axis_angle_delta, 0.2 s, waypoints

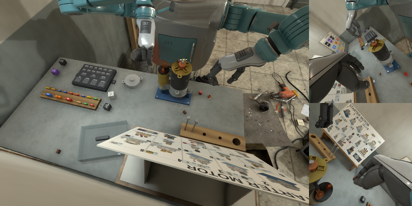R 442 -59 268, 7 0 -100, 99 14 7, 0, tips 16 37 124, 16 55 125, 7 45 63. L 473 204 263, 0 0 -100, -24 97 0, 36, tips 15 -21 124, 24 -72 125, 6 -72 125. Base. Camera 847 83 668, -49 -16 -85, -26 97 -4

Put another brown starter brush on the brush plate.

right position: -6.0 10.8 1.0; rotation: 0.03 0.00 1.00 25.5; thumb: 0.4 2.2 -0.9; index: 0.4 -2.1 -0.9; middle: 0.0 0.0 0.0
left position: -0.1 -0.1 -0.1; rotation: 0.61 -0.38 0.69 0.4; gripper: 3.6; thumb: 0.0 0.0 0.0; index: 0.0 0.0 0.0; middle: 0.0 0.0 0.0
base: -0.1 0.0 0.0
